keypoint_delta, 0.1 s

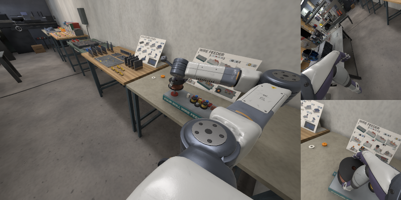R 161 360 615, -16 93 35, 69 -15 71, 84, tips 14 0 124, 20 102 124, 3 95 125, -13 92 122, -27 92 108. L -591 -69 -113, 0 100 0, 81 0 -58, 96, tips 15 12 123, 21 -106 124, 4 -106 125, -13 -107 122, -28 -104 102. Base. Head -55 40. Camera 505, 0 64 77, 100 0 0

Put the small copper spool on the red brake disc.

R501501498508497511487502490t503564489i499456500m502470495r502493500l500500500 L500500498499500500499500500 B500500500 E500500
